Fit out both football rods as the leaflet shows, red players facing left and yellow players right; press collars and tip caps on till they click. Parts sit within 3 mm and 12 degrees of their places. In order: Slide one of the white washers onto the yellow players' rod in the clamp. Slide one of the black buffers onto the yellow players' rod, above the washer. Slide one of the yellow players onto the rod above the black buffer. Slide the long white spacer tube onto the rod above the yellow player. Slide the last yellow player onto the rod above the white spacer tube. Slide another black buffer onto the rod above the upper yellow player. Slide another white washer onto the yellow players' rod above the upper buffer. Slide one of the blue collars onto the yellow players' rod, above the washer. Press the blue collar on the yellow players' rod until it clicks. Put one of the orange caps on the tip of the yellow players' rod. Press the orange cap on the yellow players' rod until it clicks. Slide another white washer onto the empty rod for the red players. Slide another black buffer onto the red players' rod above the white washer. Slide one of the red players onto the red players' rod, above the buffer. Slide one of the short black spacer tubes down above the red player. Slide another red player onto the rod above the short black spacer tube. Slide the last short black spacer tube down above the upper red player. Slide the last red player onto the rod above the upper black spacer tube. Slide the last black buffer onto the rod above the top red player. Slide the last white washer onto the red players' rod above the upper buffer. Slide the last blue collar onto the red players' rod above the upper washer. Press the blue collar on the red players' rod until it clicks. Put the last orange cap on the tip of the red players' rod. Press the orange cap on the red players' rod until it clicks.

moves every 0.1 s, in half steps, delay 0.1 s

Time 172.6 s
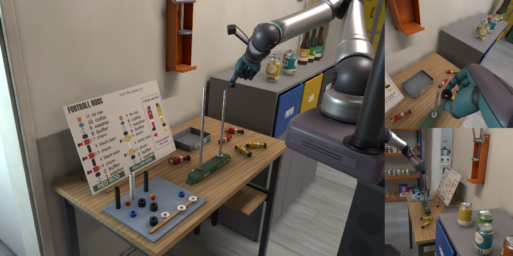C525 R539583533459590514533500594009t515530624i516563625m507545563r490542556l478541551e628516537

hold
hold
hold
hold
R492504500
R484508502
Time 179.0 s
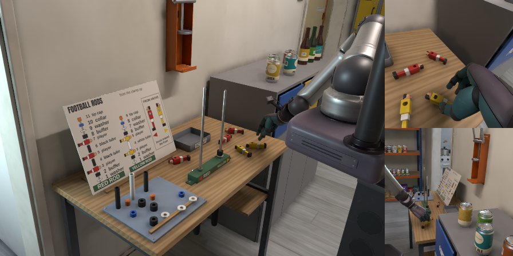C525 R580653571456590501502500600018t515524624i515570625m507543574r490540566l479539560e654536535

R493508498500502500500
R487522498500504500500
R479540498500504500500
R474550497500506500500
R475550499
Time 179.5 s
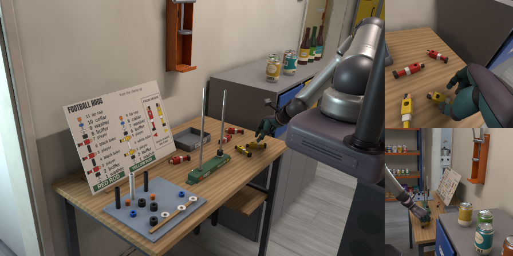C525 R578656571456590501504500600018t515524624i515570625m507543574r490540566l479539560e652539537

R479540498
R487526498
hold
hold
hold
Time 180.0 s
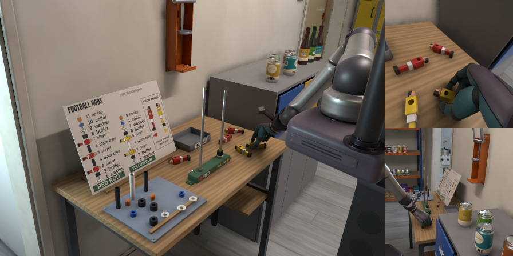C525 R574664571456590502506500600018t515524624i515570625m507543574r490540566l479539560e649547541

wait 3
R500496500
hold
hold
R499498498
hold
hold
Rt500504500i500495500
hold
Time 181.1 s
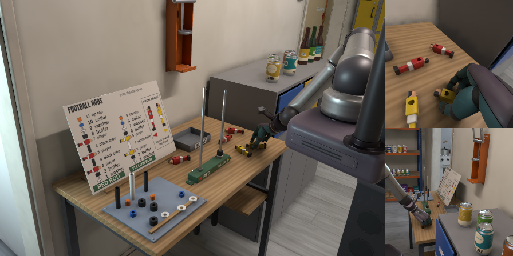C525 R574664571456590502506500600018t515524624i515570625m507543574r490540566l479539560e648547541

Rt500504500i500495500
Rt500503500i500495500
Rt500503500i501495500
Rt500503500i501494500
Rt500504500i501494500
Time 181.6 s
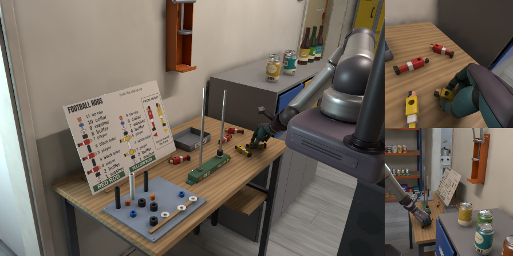C525 R574664571456590502506500600009t515530624i515563626m507543574r490540566l479539560e648547541

Rt500503499i500496498
Rt501509497i501491496m500500498r500501498l500500498
Rt501516495i502485494m500500497r500500497l501500497
R499490496t502517495i503485495m500500497
R496474495501502502500t501516495m500500497r500500497l501501497e505482495
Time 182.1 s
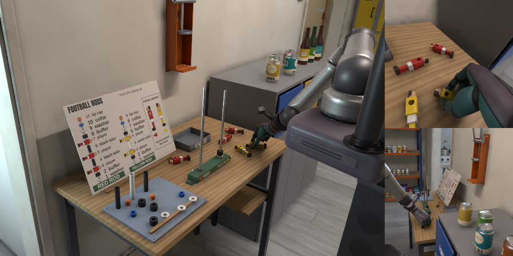C525 R574664571456590502506500600006t515531624i516560625m507543572r490541564l479539558e648547541

R489448484501506504500t501513496i502487496m500500497r500500497e502464491
R477422469502512506500t501508498i501492498m500500497r500500497l500500498e497448490
R463404452501520510500t501506499i500493498m500500497r500500497l500500498
R450396435502526514500m500500497l500500498
R446396426502532514500t501508498i501491497m500500497r500501497l500501498
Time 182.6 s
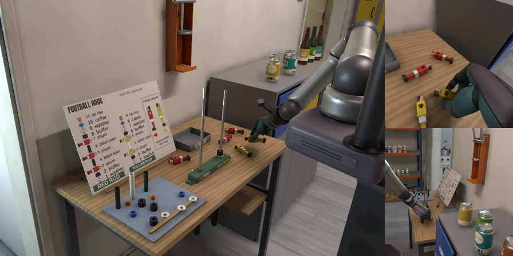C525 R571653568454588506512500599006t515531624i516561626m507544568r491540560l479540554e648540539

R444394420504538513500t501510497i502490497m500500497l500501498
R446392422503542510500t501512496i502488496e437470514
R450390421502544506500t501514496i502487496m500501498r499501499l500501499e425470515
R453386424501544502500t501515495i502485494l500501499e419464515
R457382429499540498500t501515495i502484494r499501499
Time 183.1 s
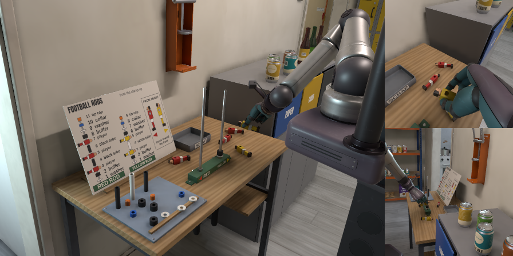C525 R559631554450584520538500593006t516531624i516560625m507544564r490541557l478541552e638532541

R458378435499534496500i503484494r500501499
R458374441496526493500e437436483
R458372448495520491500e452432476
R458370454493512491500e468434468
R455372459493508491500e476436467
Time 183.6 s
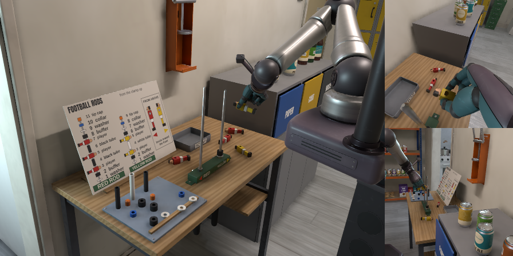C525 R551606541458586530558500581006t515531624i516560625m507545563r490542556l478542551e623520540

R455380465491506492500e477438465
R455402473491504492500e474438462
R461432486494502493500e475446463
R471462494t502513496i502488496r500501500e480462473
Rt501508498i501493498
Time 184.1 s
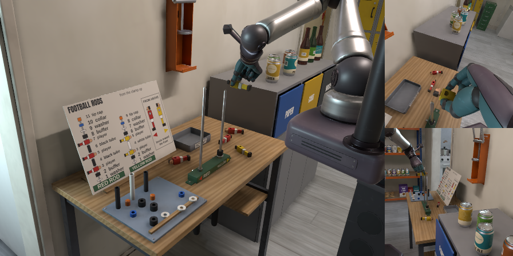C525 R542584535465589528562500578006t515531624i516560625m507545563r490542556l478542551e618507533

R494492500t501506498i500494498
hold
hold
hold
R494502502498498499500
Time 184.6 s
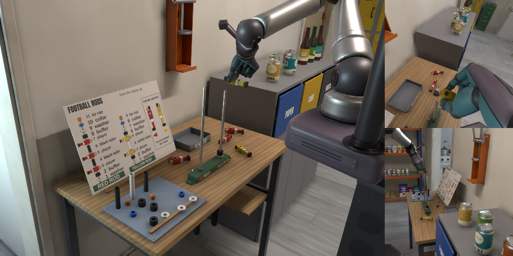C525 R539581535466590527562500578007t516531624i516560625m507545563r490543556l478542551e616504531

R486506502497498497500
R478512504496496495500
R476516505496496495500
R482518503
R490520501
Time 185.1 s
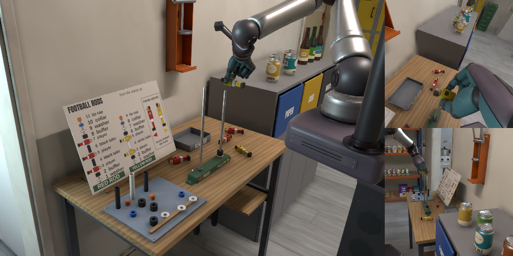C525 R536583536467591525561500580007t516531624i516560625m507545563r490543556l478542551e613506532

R496522499
R500526500
R502530499
R502536499
R501546498
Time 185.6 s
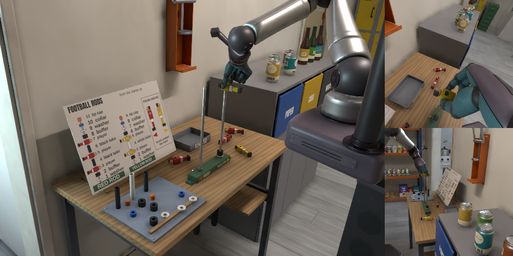C525 R535588536468592524560500580007t516531624i516560625m507545563r490543556l478542551e610508534

R501558498
R501580498e465546529
R502600499e456560534
R502616499e450574535
R501622498e445580532
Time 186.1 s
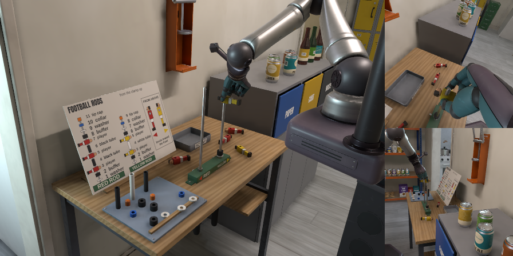C525 R535602536468592524560500580007t515531624i515561625m507545563r490543556l478542551e604515538

R501626498t501507499i501492498e446584530
R501626498e448588528
R501628498t501509498i501491497e448592523
R501626498e454592520
R501616498t502511497i502488496e458586512
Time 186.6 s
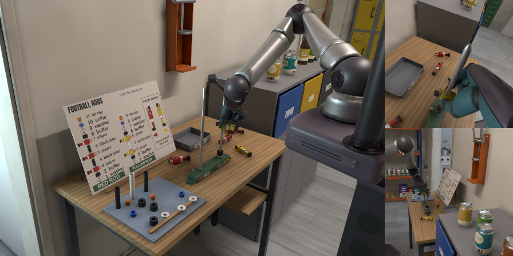C525 R535628536468592524560500580007t515531624i515561625m507545563r490543556l478542551e593532545

R502600499t502512497e467578507
R502574499t502513496i502486495
R501550498t502514496i503485495
R502526499
Rt502515496i503484495
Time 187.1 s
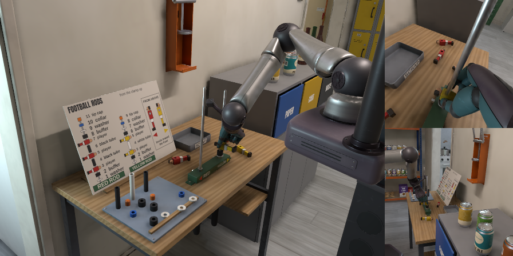C525 R535648536468592524560500580006t515532624i516560625m507545563r490543556l478542551e586547546

hold
Rt502515495i502484494
Ri502483494
hold
Rt501508498i501491497
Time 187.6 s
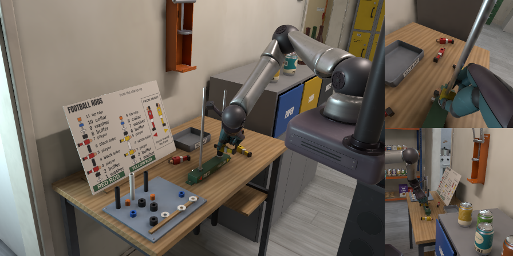C525 R535649536468592524560500580006t515532624i516560626m507545563r490543556l478542551e586548546

Rt500500501i501500500
Rt500498500i500502500
Rt500496500i500504500
Rt500492499i499509499m500499503r500499502l500499501
Rt500493500i499508500m500499506r500500504l501497503
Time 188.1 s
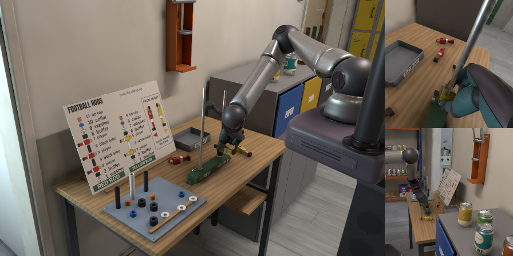C525 R535649536468592524560500580010t515529624i516563626m507545563r490543556l478542551e586548546

Rt500497500i499505500m499500506r500499504l500499504
Rm499500506l500499503
R503490497m500500505r500497504
R505476496m500500502r500498504l500500503
R510458493m500500502r500499505
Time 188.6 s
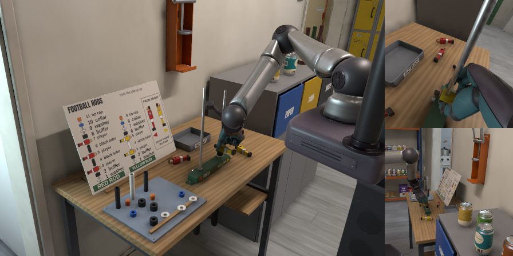C525 R535649536468592524560500580019t515524624i515571626m506543572r490541561l478539555e586548546

R517444487m500500502r500500502l500501503
R520440476500498500500r500500502l501500502
R523452456501496502500
R520468432501492504500e484492494
R514484404503488503500l500499501e451520489
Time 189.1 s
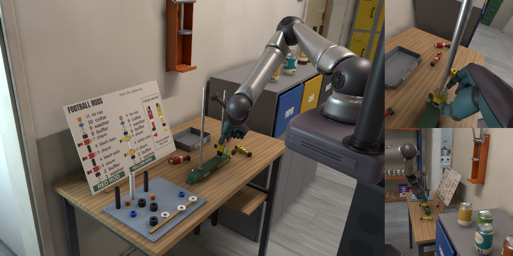C525 R538639533467591524559500580018t515524624i515571625m506543574r490540566l479540559e589540546

R499498388504484505500e422540481
R481508383504482505500e389534461
R455516392504480505500e374524445
R429520404503480503500
R408524418501482504500
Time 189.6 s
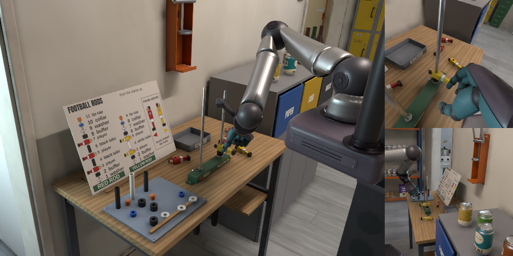C525 R535638511462590522550500586018t515524624i515571625m506543574r490540566l478539560e572545541

R395524430501484502500
R389522438501486502500
R385520439501488502500e427534440
R384518437e430534437
R386516435e433536434
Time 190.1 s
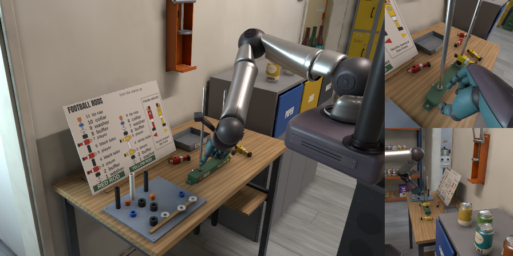C525 R514643497458589519540499591018t515524624i515571625m506543574r490540566l478539560e552551528

R388514430498502501500e433534426
R390510428498506501500e436534421
R393510423498508499500e435536411
R393508423499510498500
R395512424499512498500
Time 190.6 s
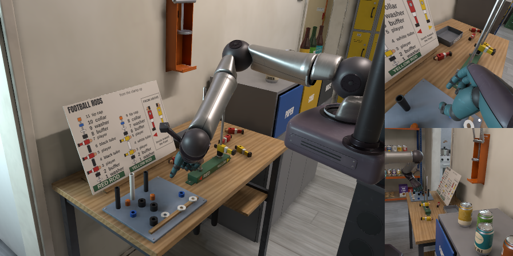C525 R489647483459589519542500591018t515524624i515571625m506543574r490540566l478539560e538558513

R398514427499512498500
R412520440498510501500
R432522459498508501500
R458520479
hold
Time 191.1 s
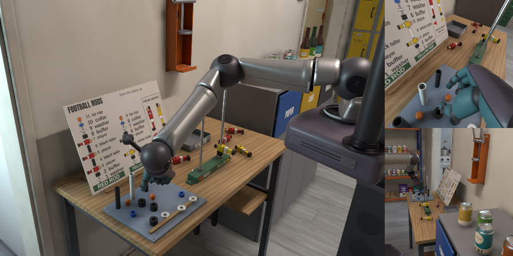C525 R469650470462590522549500587018t515524624i515571625m506543574r490540566l478539560e528565493

R493504498
hold
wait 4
R504498501
hold
hold
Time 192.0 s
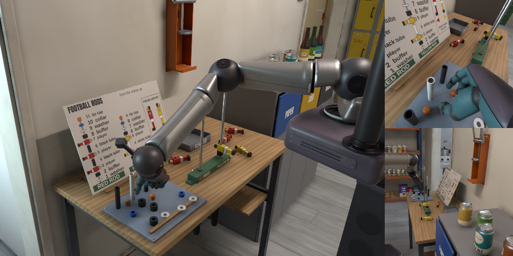C525 R466652469462590522550500587018t515524624i515571625m506543574r490540566l478539560e527567490

hold
R495504504i500499500
R486510508t500505499i500495499m500500499r500500499l500500499
R473518514t500503500i499497500m499500500l501500500
R464524519t500505499i500495499l501500499
R464522521t500498500i500501500m500500501l501500500
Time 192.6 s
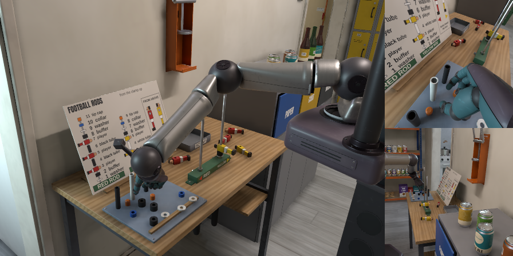C525 R464654470462590522550500587014t515527624i515567625m506543574r490540566l479539559e527568489

R471520517t501505499i501494499m500500499l500500499
R482510511t500497501i500502501m500500501l500500501
Rt500504499i500495499m500500499l500501500
Rt500497501i499503501m500500501r500500501l500500501
Ri499502500
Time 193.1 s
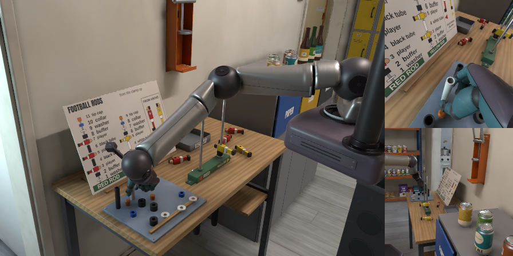C525 R458658473462590522550500587011t515528624i516565625m506543574r490540566l479539559e526571486

hold
Rt500499500
Rt500505500i500496500
hold
Rt500505500i500495500
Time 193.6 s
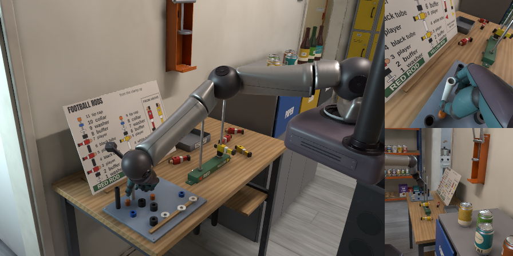C525 R458658473462590522550500587011t515529624i515565625m506543574r490540566l479539560e526571486

Rt500504500i501495500
Rt500504500i501495500
Rt500504500i501495500
Rt500501500i500499500
Rt500505498i500495498m500500499r500501499l500500499
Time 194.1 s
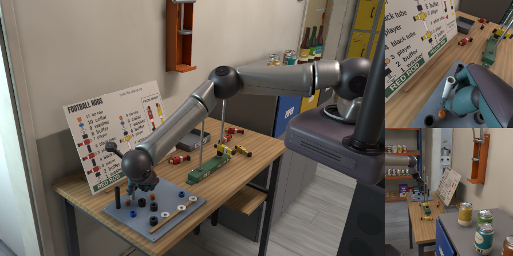C525 R458658473462590522550500587004t515533625i516560626m506543574r490540566l479539560e526571486

Rt501509497i501491497m500500497r500500497l500500497
Rt501511496i502489496l501500497
R502488499m500500497r500500497
R502472499t501511497m500500497r500500497l501501497
R504456501m500500497r500500497e502482516
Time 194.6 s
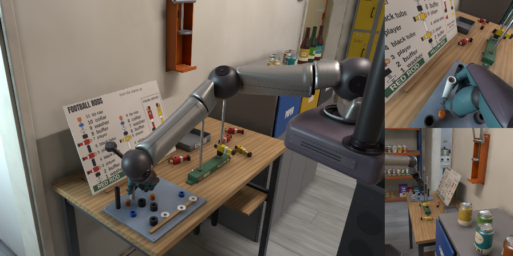C525 R458657473462590522550500587002t516534624i517558625m506543571r490540563l479539557e526571486

R509448502m500500497r500500497l500500498
R525446507500498500500m500500497r500500497l500500498
R551442517500494500500
R579438527500492500500m500500497r500501498l500501498
R602434535500490500500
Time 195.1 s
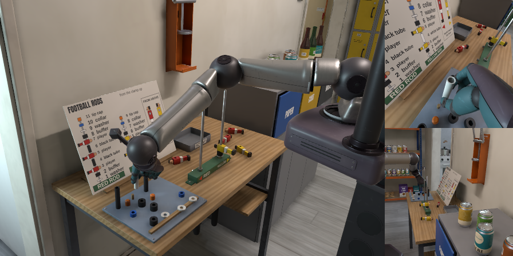C525 R463646475462590521548500588002t516534624i517559625m506544567r491540559l479540553e528565492

R615434540500488500500m500500497r499501498
R622436542500488500500e551412583
R625438545499488498500m500501498r499501499l500501499e557406575
R626438547501490498500e562410570
R625436552501492498500e573420575
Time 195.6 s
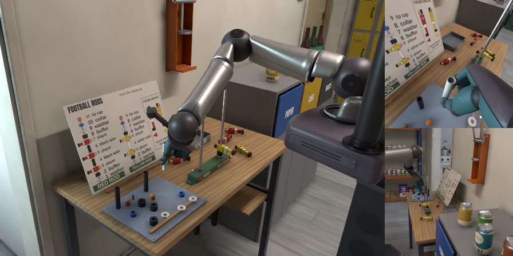C525 R486633482459590517540501592002t516534624i517559625m506544563r490541557l478541552e537549511

R619432553r500502499e578422567
R615426559e585398550
R607422561e596388545
R598416567499504498500e607394540
R586412575499510498500e620406541
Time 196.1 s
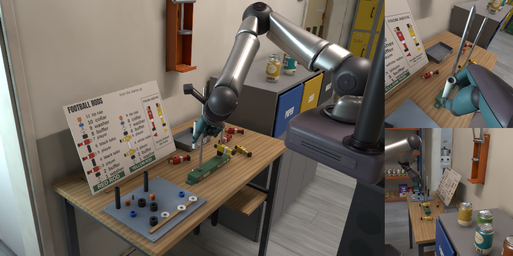C525 R510619494459590516537500593002t516534624i517559625m506545563r490543556l478541551e554530524

R577408580499512498500e631412535
R570406584500510500500e643416528
R568406585e657420519
R567406587502500499500e671426507
R567406589502496499500e684436495
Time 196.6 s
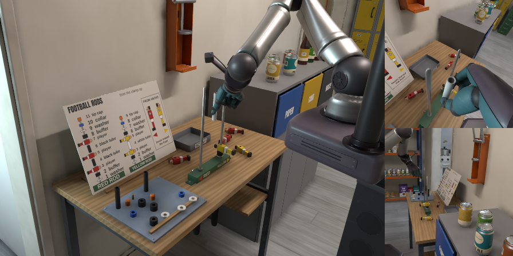C525 R525600510461590518543501590002t516534624i517559625m506545563r490543556l478541551e582511530

R565406589502492499500e692448487
R563410588501488502500e693466476
R556416586501488502500e678486474
R543434577502488501500
R523456560
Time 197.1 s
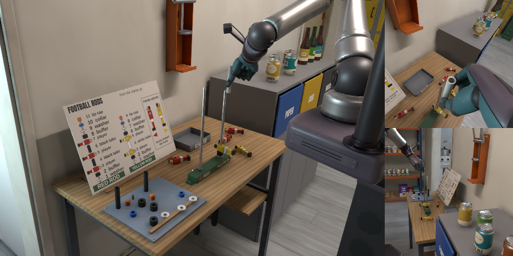C525 R537581528459590515537501593002t516534624i517559625m506545563r490543556l478541551e620501527

R509476539502494499500
hold
R500496508
R501498502501500502500
hold
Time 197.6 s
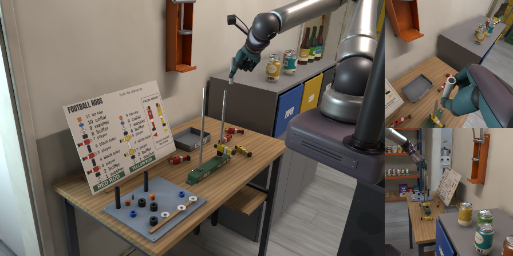C525 R539577535459590515533500594002t516534624i517559625m506545563r490543556l478541551e632502525

R501500498
hold
hold
R494504500
R485508500501500498500
R478512502503500495500
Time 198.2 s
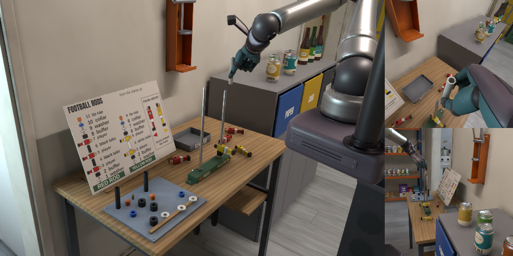C525 R539578535458590515534500594002t516534624i517559625m506545563r490543556l478541551e632502526

R478516502
R482518503
R490520501
R498524499
R501528498
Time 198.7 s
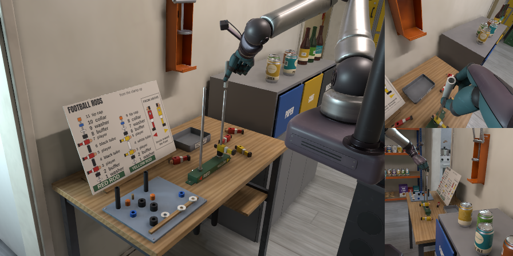C525 R535581536461591516534498594002t516534624i517559625m506545563r490543556l478541551e625502528

R501532498t502511497i501490497
R501536498
R502548499
R501562498e467530528
R501586498e455546540
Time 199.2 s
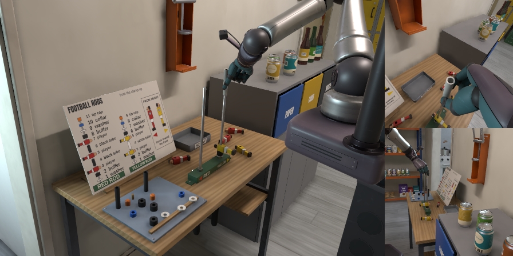C525 R535589536461590516534498594002t516535624i516559625m506545562r490543556l478541551e621504530

R501608498e441564548
R501626498e431580551
R501634498e429590551
R501638498e430600547
R501636498e435604542
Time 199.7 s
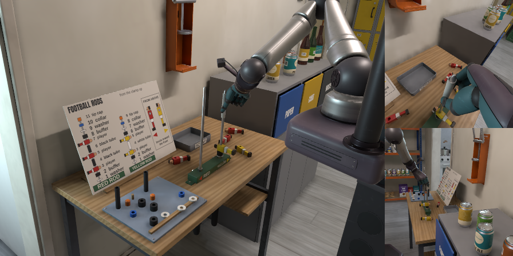C525 R535613536461590516534498594002t516535624i516560626m506545562r490543556l478541551e610517540

R501626498e443600533
R501608498e455588525
R501580498e467568516
R501554498
R501528498
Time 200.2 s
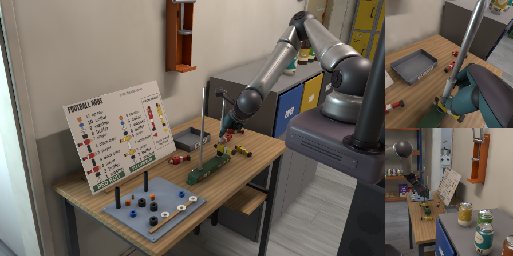C525 R535636536460590516534498594002t516535624i516560626m506545562r490543556l478541551e599536547

R501512498
hold
hold
hold
hold
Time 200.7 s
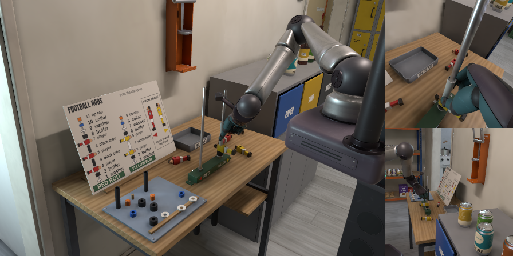C525 R535639536460590516534498594002t516535624i516560626m506545562r490543556l478541551e598539547

hold
Rt501509497
Rt500504499i500495499
Rt500499500i500501500
Rt500498500i500502500
Rt500496500i500504500
Rt500491500i500508499m500499503r500498502l500499502
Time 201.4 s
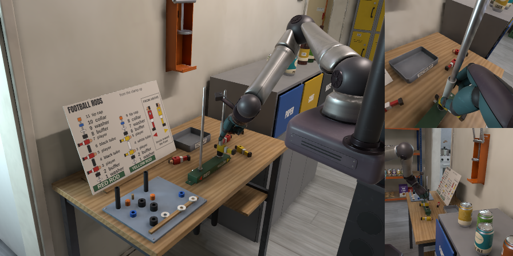C525 R535639536460590516534498594004t516534624i516562626m506545562r490543556l478541551e598539547

Rm500499504r500499504l500499503
Ri499504500m500499508r500497504l501497504
Rt499498500m500499507r500499505l501499505
R510496497m500500506r500500504
R523490491m500500502r500500504l500500503
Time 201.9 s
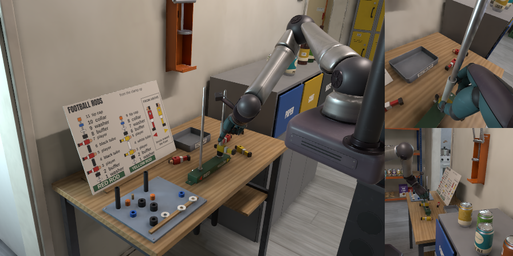C525 R535639536461590516534498594016t516525624i515570626m506543570r490540561l479539556e598539547

R538482487m500500502r500500502
R548478486500502500500m500501502r500500502l500500502
R560480491500508500500
R571488502500516500500e546490501
R581498514500526500500e551502504
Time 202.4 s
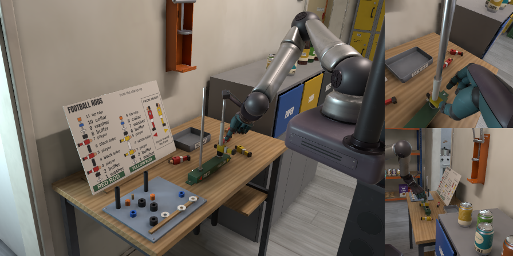C525 R542636534461590516535498594017t515525624i515570626m507543574r490541565l478539560e602536547

R586508523501536502500e554512507
R577520530501542502500e544526508
R565530529501544502500
R545536533500544500500
R531540535499544502500
